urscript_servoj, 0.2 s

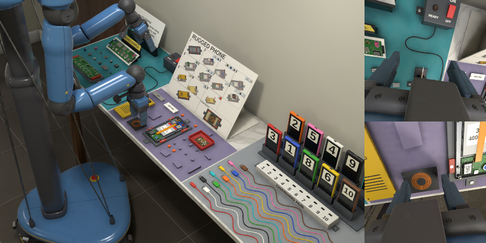R joints -26 -15 110 0 -96 0, 317 -99 843, 0 0 -100, 45 -90 0, 61. L joints 9 -14 130 0 -96 18, 401 269 967, 34 6 -94, 45 -89 11, 94. Torso joints 768. Base. Camera 189 -1775 2235, 14 75 -65, 98 -18 0
servoj([-0.4596, -0.2566, 1.9267, -0.0035, -1.6698, -0.0023]) # right
rq_move(90) # right
servoj([0.1646, -0.2437, 2.2697, -0.0005, -1.6785, 0.3207]) # left
rq_move(0) # left
set_torso([0.768])
set_base([0.000, 0.000, 0.0000])

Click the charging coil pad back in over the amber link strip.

servoj([-0.4958, -0.2718, 1.9057, -0.0057, -1.6346, 0.0344]) # right
rq_move(25) # right
servoj([0.1649, -0.2429, 2.2684, -0.0002, -1.6783, 0.3204]) # left
